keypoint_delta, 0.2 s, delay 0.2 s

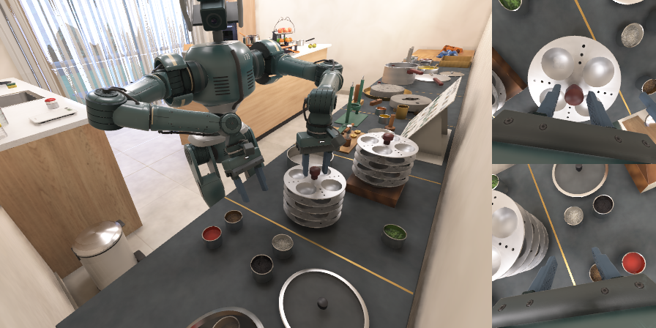R -4 441 558, 30 88 -36, -77 0 -64, 64. L 179 407 604, 0 100 -1, -100 0 -9, 48. Base. Camera 1350, -4 52 85, 100 7 0

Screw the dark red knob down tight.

R500500500 L500500500506500501494500500
